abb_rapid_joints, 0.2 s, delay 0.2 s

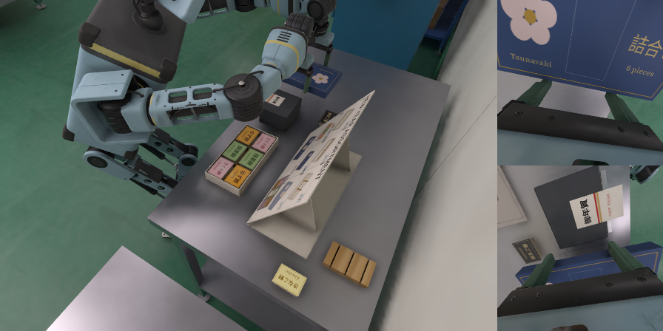R joints 126 3 -82 67 -88 99 7, 565 20 969, 0 0 -100, -84 55 0, 100. L joints 129 17 -88 57 93 -98 -82, 649 150 972, 1 2 -100, -84 55 0, 100. Torso joints 358. Base. Camera 426 -878 1677, -1 60 -80, 100 1 0
T_ROB_R: MoveAbsJ [126.2,3.1,-82.5,66.6,-88.0,99.2,7.0], vmax, fine, tool0;
T_ROB_R: g_MoveTo 100.2;
T_ROB_L: MoveAbsJ [128.7,16.9,-88.2,57.2,92.8,-98.1,-82.5], vmax, fine, tool0;
T_ROB_L: g_MoveTo 100.4;
Set_torso [358.0];
Set_base [0.0,0.0,0.0];

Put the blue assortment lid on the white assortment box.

T_ROB_R: MoveAbsJ [126.2,2.9,-82.3,66.2,-88.1,98.6,7.1], vmax, fine, tool0;
T_ROB_L: MoveAbsJ [128.6,16.6,-88.0,57.4,93.3,-98.2,-82.5], vmax, fine, tool0;
T_ROB_L: g_MoveTo 100.2;
Set_base [-14.9,-8.4,-0.2];
